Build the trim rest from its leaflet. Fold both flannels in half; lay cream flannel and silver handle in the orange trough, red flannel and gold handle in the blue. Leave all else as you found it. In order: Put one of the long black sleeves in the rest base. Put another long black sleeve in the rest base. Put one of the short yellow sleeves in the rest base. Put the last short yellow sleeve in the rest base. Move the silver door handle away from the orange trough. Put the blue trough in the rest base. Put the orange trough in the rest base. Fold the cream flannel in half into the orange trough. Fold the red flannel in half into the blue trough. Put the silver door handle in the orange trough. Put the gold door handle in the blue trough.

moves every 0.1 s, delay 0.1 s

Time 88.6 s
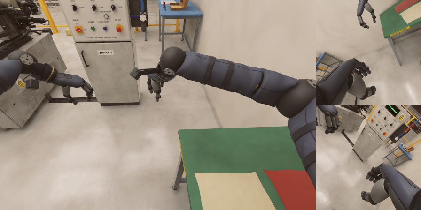C544 R500593361500600500464500593038t515520624i521573625m504573625r488574622l472576609e584552308 L421602363500600500410500456038t515480624i521426626m504427626r487426622l473424609e376559279 E503545

B519500500
B512500500
hold
B501500497
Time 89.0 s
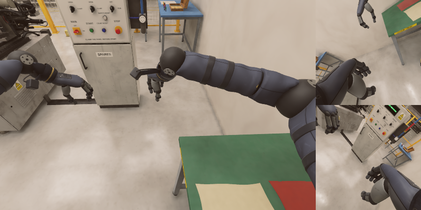C544 R499593361500600500464500593038t515520624i521573625m504573625r488574622l472576609e584552308 L421602363500600500410500456038t515480624i521426626m504427626r487426622l473424609e376559279 E503545

B500500492
B500500486
B500500481
B500500476
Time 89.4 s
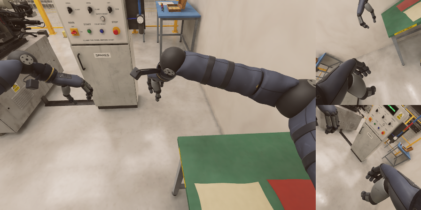C544 R500592361500600500464500593038t515520624i521573625m504573625r488574622l472576609e584552309 L421602364500600501410500456038t515480624i521426626m504427626r487426622l473424609e376559281 E503545

R501500500 L502500500 B500500470
B499500465
L501499500 B499500461
R502500500 B500500456
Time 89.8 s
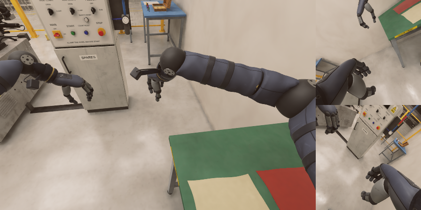C544 R500593361500600500464500593038t515520624i521573625m504573625r488574622l472576609e584552308 L421602364500600500410500456038t515480624i521426626m504427626r487426622l473424609e376559280 E503545

B500500451
B500500447
B500500443
R501499499 L501499499 B500500439
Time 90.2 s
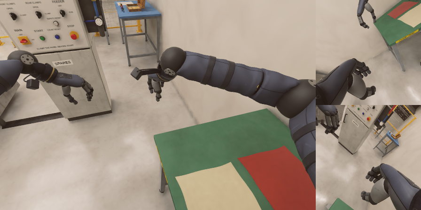C544 R500593361500600500464500593038t515520624i521573625m504573625r488574622l472576609e584552308 L421602364500600500410500456038t515480624i521426626m504427626r487426622l473424609e376559280 E503545

B500500435
B500500432
L501500500 B500500429
B500500426
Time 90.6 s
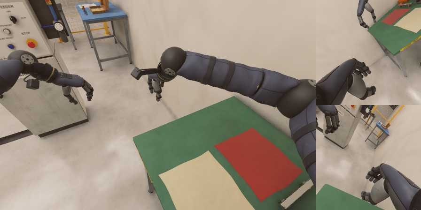C544 R500593361500600500464500593038t515520624i521573625m504573625r488574622l472576609e584552308 L421602364500600500410500456038t515480624i521426626m504427626r487426622l473424609e376559280 E503545

B500500424
B500500422
L501499500 B500500419
B500500418
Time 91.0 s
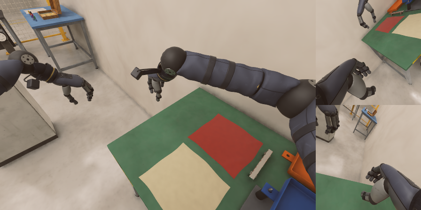C544 R500593361500600500464500593038t515520624i521573625m504573625r488574622l472576609e584552308 L421602364500600500410500456038t515480624i521426626m504427626r487426622l473424609e376559280 E503545

B500500417
B500500416
B500500415
B500500416
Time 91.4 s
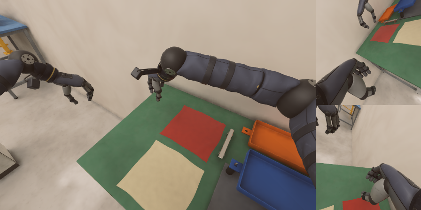C544 R500593361500600500464500593038t515520624i521573625m504573625r488574622l472576609e584552308 L421602364500600500410500456038t515480624i521426626m504427626r487426622l473424609e376559281 E503545

B500500416
B500500416
B500500417
B500500419
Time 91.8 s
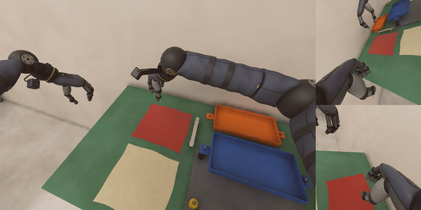C544 R500593361500600500464500593038t515520624i521573625m504573625r488574622l472576609e584552308 L421602364500600500410500456038t515480624i521426626m504427626r487426622l473424609e376559281 E503545

L500500499 B500500421
B500500424
B500500426
B499500428
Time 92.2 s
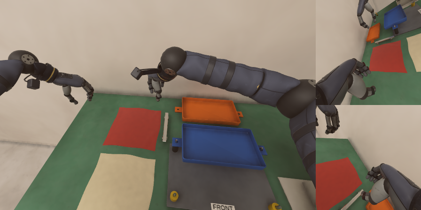C544 R500593361500600500464500593038t515520624i521573625m504573625r488574622l472576609e584552308 L421602364500600500410500456038t515480624i521426626m504427626r487426622l473424609e376559280 E503545

B499500431
B500500435
B501500439
L499500500 B500500443
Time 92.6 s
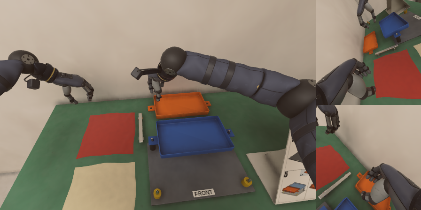C544 R500592361500600500464500593038t515520624i521573625m504573625r488574622l472576609e584552308 L421602364500600500410500456038t515480624i521426626m504427626r487426622l473424609e376559281 E503545

B500500447
B500500452
B500500456
B500500461
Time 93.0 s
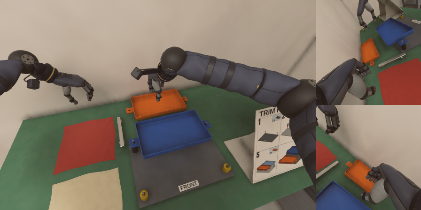C544 R500593361500600500464500593038t515520624i521573625m504573625r488574622l472576609e584552308 L421602364500600500410500456038t515480624i521426626m504427626r487426622l473424609e376559280 E503545

R499500500 L499500499 B500500466
B500500471
B500500476
B500500481
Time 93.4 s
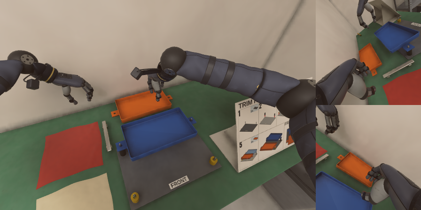C544 R500593361500600500464500593038t515520624i521573625m504573625r488574622l472576609e584552308 L421602364500600500410500456038t515480624i521426626m504427626r487426622l473424609e376559280 E503545

B500500487
R499500499 L499500499 B500500493
hold
hold
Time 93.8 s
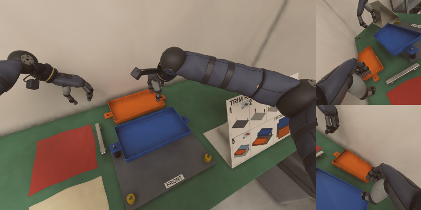C544 R500593361500600500464500593038t515520624i521573625m504573625r488574622l472576609e584552308 L421602364500600500410500456038t515480624i521426626m504427626r487426622l473424609e376559280 E503545

R499499500
hold
hold
R500509509500499500500 L505509508
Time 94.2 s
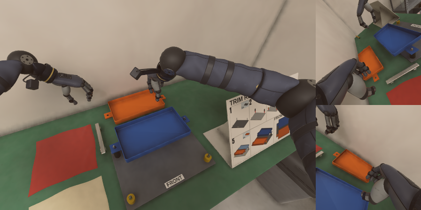C544 R499592361500600500464500593038t515520624i521573625m504573625r488574622l472576609e584552308 L421602364500600500410500456038t515480624i521426626m504427626r487426622l473424609e376559280 E503545

R500519518 L509520518
R501528525500498500500 L513529526
R501532530500497500500 L515533530
R501535533500497500500 L517534531
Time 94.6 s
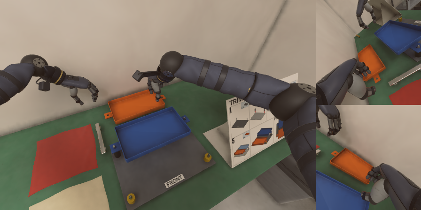C544 R500600368500600500462500592038t515520624i521573625m504573625r488574622l472576609e581556309 L424610370500600500410500456038t515480624i521426626m504427626r487426622l473424609e381563287 E503545

R501537534501497500500 L517535531
R501538533501497501500 L515532528
R500537531e475515502 L512527524500499500500
R500533526501498500500 L510521519
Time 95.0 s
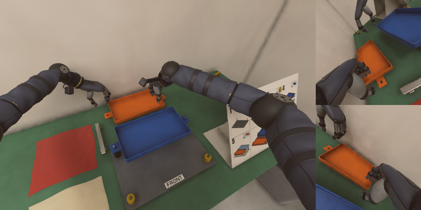C544 R500616383500600499457501590038t515520624i521573625m504574625r488574622l472576609e573565310 L431625384500600500410500456038t515480624i521426626m504427626r487426622l473424609e395570299 E503545

R500529520 L508516515
R500525512 L504508508
R500519506
R500510502
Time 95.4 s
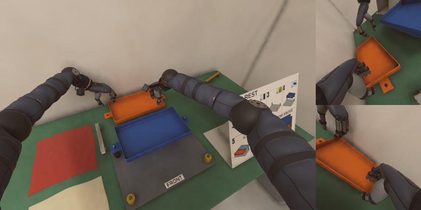C544 R500629392500600500455500589038t515520624i521573625m504574625r488574622l472576609e563570310 L435632390500600499411500455038t515480624i521426626m504427626r487426622l473424609e405573305 E503545

hold
hold
R501501500
R501502500t500505500i500497500m500496500r500495500l500495500 L501501500t500496500i500505500m500505500r500504500l500505500
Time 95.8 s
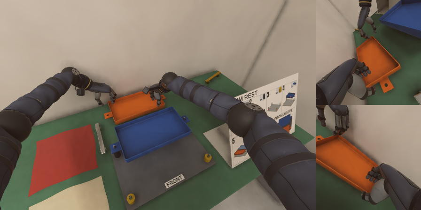C544 R500632393500600500455500590038t515520624i521573625m504574625r488574622l472576609e561572310 L435632390500600500411500455038t515480624i521426626m504427626r487426622l473424609e405573305 E503545

R502508499t500506500i500496500m500495500r500494500l500494500 L502508501500501500500t500495500i500506500r500505500l500506500
R503515498m500495500r500494500l500494500 L503515502501502500500i500506500m500506500r500505500
R503519499500501500500t500505500i500496500m500495500r500494500l500495500 L502519501t500496500i500506500m500506500r500505500l500505500
R501519500t500504500i500496500m500495500r500494500l500495500 L501519501t500496500i500506500m500506500r500505500l500505500
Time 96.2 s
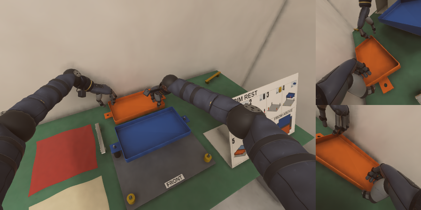C544 R501636392500600500456500590029t515525624i521569625m504569625r488568622l472571609e561573309 L435636391500600500410500456029t515476624i521432626m504432626r487431621l473429609e408574306 E503545

R499517499t500504500m500495500r500494500l500495500 L500517500i500506500m500506500r500505500l500505500
R499512500t500504500i500496500m500495500r500494500l500495500 L501513499t499496500i500507500m500506500r500505500l500505500
R500506500t500504500i500496500m500495500r500494500l500496500 L500506500t499496500i500507500m500506500r500505500l500505500
Rt500504500i500496500m500495500r500494499l500496500 Lt500496500i500507500m500506500r500505500l500505500
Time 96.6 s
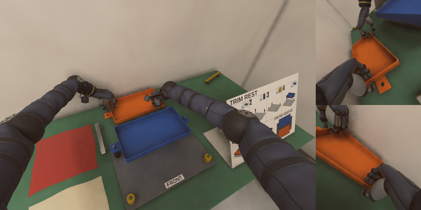C544 R501643392500600500456500590020t515530624i521565625m504563625r488561622l472565609e559577308 L436643391500600500410500457018t515472624i521439626m504439626r487437622l473435609e411577307 E503545

Rt500504500i500496500m500494500r500494499l500496500 Lt500495500i500507500m500506500r500505500l500505500
R501500500t500505500i500496500m500494500r500494500l500496500 Lt500495500i500506499m500506499r500505500l500505500
Rt500505500i500496500m500494500l500496500 Lt500495500m500505499r500505500l500505500
Rt500505500i500496500m500494500r500497500l500496500 Lt500495500m500501499r500505500l500505500
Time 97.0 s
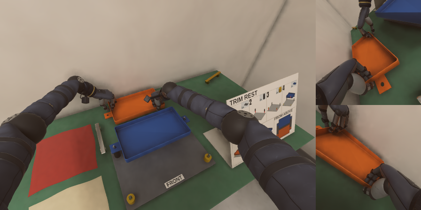C544 R501644392500600500456500590009t515535624i521560625m504556626r488554621l472560609e558577308 L436643391500600501410500457005t515466624i521447626m504446626r487443622l472441609e412577307 E503545

Rt500505500i500496500r500500499l501496500 Lt500495500r500505500l500504500
Rt500500499i500496500m500499499l501496500 Lt500498500i500501500m500501500r500504500l500504500
Rt500500499i500495500 Lt501493497i500505498m500503499r500506500l500505500
Ri500495500 Lt501486494i499510496m500506498r501503499
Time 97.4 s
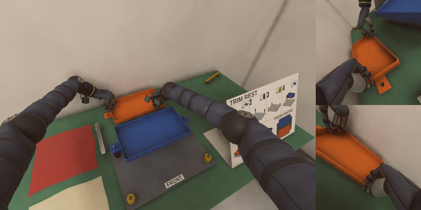C544 R501643392500600500456500590002t515538625i521556625m504553626r488553622l473555609e558577308 L436643391500600501410500457001t515463625i521447626m504447625r487447622l472447609e412577307 E503545

Rt500504499i500499499m500497499l500496500 Lt502480492i499512495m501507497r501505498l500503500
Rt501512497i500497498m500496499 Lm501505497r501505498
Rt501519493i499493496m501494497r500499499 Lm501505498r501504498
Rt502520492i499492496m501494497r500498499 Lr501505498
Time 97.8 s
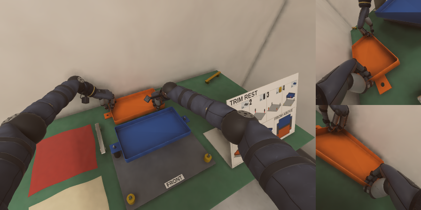C544 R501644392500600500456500590000t515538624i521553625m504553626r488553621l472551609e558577308 L436643391500600501410500457000t515462624i521449625m504449625r487449622l472451609e412577307 E503545

Rm501493496
hold
hold
Rt501518493m500493497
hold
R500498500
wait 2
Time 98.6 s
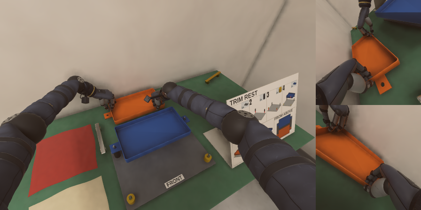C544 R501643392500600500456500590000t515540624i521553624m504553626r487553621l473550609e559577308 L436643391500600501410500457000t515462624i521449625m505449625r487449622l472451609e412577307 E503545

hold
R499490498 L498490498
R497479496 L496479496e481489494
R495469494e512483505 L494469493m500505497r501506497
R494461491e513480506 L493462491
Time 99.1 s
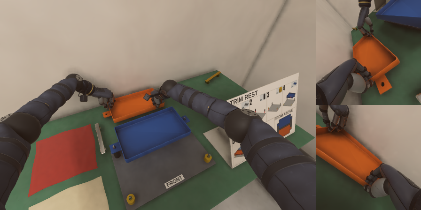C544 R500639391500600500456500590000t515540624i521553624m504553626r487554621l472550609e561575308 L435639390500600500410500457000t515462624i521449625m505448626r487449623l472451609e408575305 E503545

R493456486e516479505 L492456487
R492455482e517479503 L492455481
R493459478e516482502 L493459478
R495465477e515484501 L494465477
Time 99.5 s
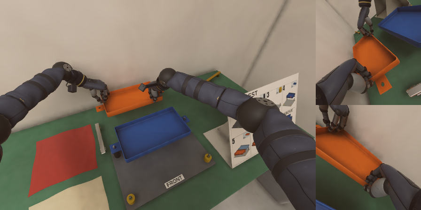C544 R497621386500600501456500590000t515540624i521553624m504553626r487554621l472551609e568566310 L432621384500600501410500457000t515462624i521449625m504449625r487449622l472451609e395568299 E503545

R496473480e511486501 L495473479
R497481484499500500500 L496481484
R499490491t501517493i500493497r501496498l500498499 L498490492
hold
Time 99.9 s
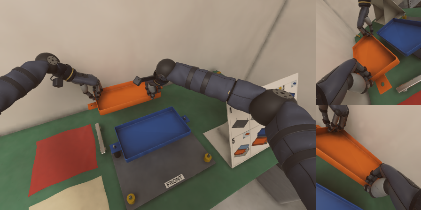C544 R495609377500600500456500590000t515540624i521553624m504553626r487554621l473551609e573561311 L429609376500600501410500457000t515462624i521449625m504448625r487449622l472451609e386563292 E503545

L500499500t502482493i499510496r502507497
hold
hold
B493500503
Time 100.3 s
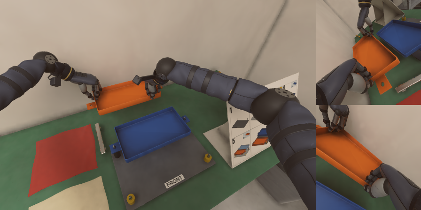C544 R495608377500600500456500590000t515540624i521553624m504553626r488553621l472550609e574560310 L429608375500600500410500457000t515462624i521449625m504448625r487449623l472451609e385563291 E503545

B481500510
L499498497 B468499518
B457499524
R498495492 B449499528
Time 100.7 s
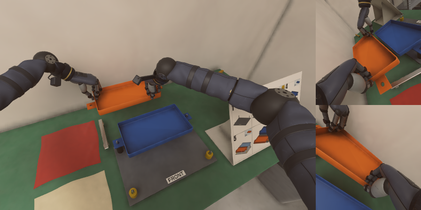C545 R495609376500600499456501590000t515540624i521553624m504553626r488553621l472550609e573560308 L429609374500600499410500457000t515462624i520449625m504448625r487449623l472451609e385562289 E503545

R499495493 L499496492 B443498531
B439498534
B439498532
B443499530
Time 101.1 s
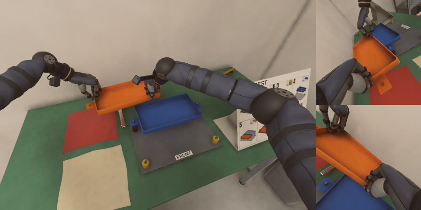C544 R495608377500600500455500590000t515540624i521553624m504553626r488553621l472550609e573560311 L429608375500600501410501457000t515462624i520449625m504449625r487449623l472451609e385563292 E503545

B449499527
B457499524
B468499518
R502500501 L501500502 B481500510
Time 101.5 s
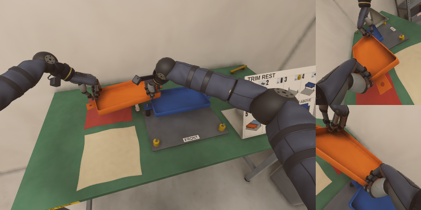C544 R495608377500600500456500590000t515540624i521553624m504553626r488553621l472550609e573560311 L429608375500600501410501457000t515462624i520449625m504449625r488449623l472451609e385563292 E503545

Lt501482493i500509496r501508496
hold
hold
Ri499494498m500492496r500497499l501498500
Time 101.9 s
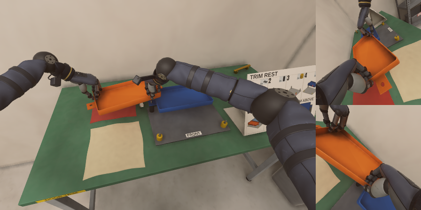C544 R495608377500600500456500590000t515540624i521553624m504553626r488553621l472550609e573560310 L429608375500600500410501457000t515462624i522449625m504449625r487449622l472451609e385563291 E503545

hold
hold
hold
hold
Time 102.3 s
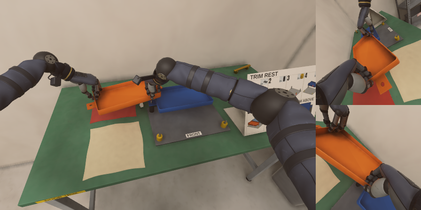C544 R495608377500600500456500590000t515540624i521553625m503553626r487554621l473550609e574560311 L429608375500600500410501457000t515462624i522449625m504449625r487449622l472451609e386563292 E503545

R510500496500501500500 L510500498500501500500
R521499489500502500500 L521499493r502509495
R532498484500503500500 L531498489500502500500
R539499481500504500500 L538498488500503500500
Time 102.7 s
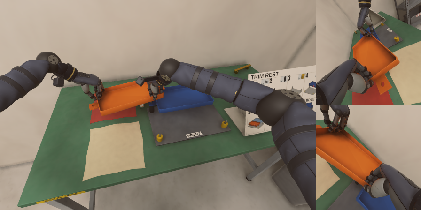C544 R499608374500600500457500590000t515540624i521553625m503553626r487553621l472550609e579560309 L434609374501600500409501458000t515462624i522449625m504449625r487449622l472451609e386563292 E503545

R544500480500504500500 L544500488501503501500
R547500478500504500500e546498479 L547500487501503500500e508500509
R548500477500504500500e546496476 L548500486500503500500e510499510
R549499476499505500500e543497473 L549499485500504500500e513501512
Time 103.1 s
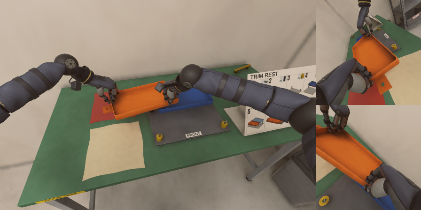C544 R517608366500600500461500592000t515540624i521553625m503553626r487554621l473550609e597561302 L452609368500600500407500463000t515462624i522449625m504449625r487450622l472451609e388564294 E503545

R549500476499505500500e541498470 L549499485500504500500e515502513
R549500477500504500500e539498467 L549500486500503500500e517502514
R548500477499504500500e536497464 L549500486500503500500e519502515
R548500477499505500500t501516494r501496498l500498499e534496462 L549499486501504500500e521501515
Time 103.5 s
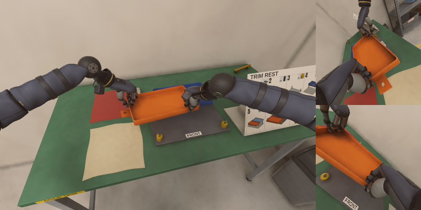C544 R539608355500600501467499594000t515540624i521553625m503553626r487553621l473550609e616560288 L474609362500600500405500469000t515462624i522449625m504449625r487450622l472451609e395564301 E503545

R548501477500505500500e531495460 L548501486501504499500e524502516
R547504477500504500500 L548504486500503499500e526504515
R545512479499504500500 L546511487500503500500e528506514
R540520481499504499500 L541520488500503500500e528510512
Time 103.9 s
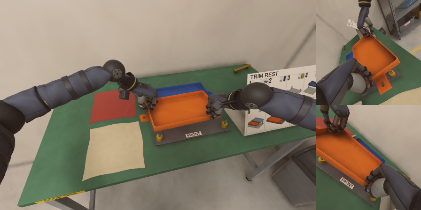C544 R560610345499600501473499596000t515540624i521553625m503552626r488553621l472550609e630558270 L496610356500600500403500475000t515462624i522449625m504449625r487450622l472451609e406566308 E503545

R529528486500503499500 L529529492501502500500e520515506
R517532492500502500500 L516533496e513517501
R506529497 L506530498e506514498
R501522499 L500523500
